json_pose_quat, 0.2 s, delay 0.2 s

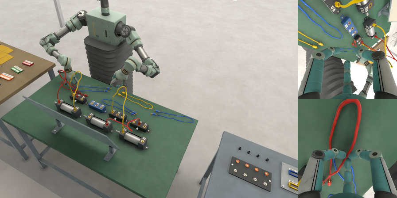R 418 -121 23, 0 0 -100, -96 27 0, 8, tips 0 -12 132, 9 6 132, -10 7 131. L 428 332 240, 18 -51 -84, 96 -10 27, 40, tips 0 29 147, 24 -14 147, -24 -14 146. Base. Camera 1329 1013 1234, -64 -28 -71, -46 89 6
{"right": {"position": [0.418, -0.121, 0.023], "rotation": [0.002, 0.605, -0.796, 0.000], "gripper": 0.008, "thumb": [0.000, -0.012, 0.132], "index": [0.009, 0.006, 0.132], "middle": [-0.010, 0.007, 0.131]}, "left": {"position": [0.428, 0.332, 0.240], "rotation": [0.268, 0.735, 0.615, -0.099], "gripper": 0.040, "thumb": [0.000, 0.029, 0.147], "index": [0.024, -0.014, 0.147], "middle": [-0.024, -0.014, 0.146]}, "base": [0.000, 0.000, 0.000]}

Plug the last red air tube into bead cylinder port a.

{"right": {"position": [0.418, -0.121, 0.059], "rotation": [-0.011, 0.648, -0.762, -0.009], "gripper": 0.000, "thumb": [0.000, -0.008, 0.130], "index": [0.005, 0.003, 0.129], "middle": [-0.006, 0.004, 0.129]}, "left": {"gripper": 0.041, "thumb": [0.000, 0.028, 0.147]}}
